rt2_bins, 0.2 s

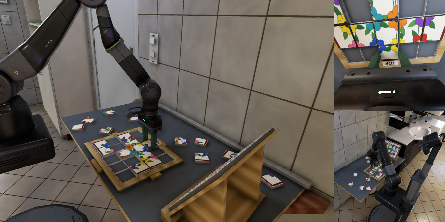R 498 -245 37, 0 0 -100, -2 100 0, 51. Base. Camera 98 -869 500, 56 72 -40, 80 -60 4

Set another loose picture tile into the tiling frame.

0 128 128 128 128 128 128 103 128 128 128
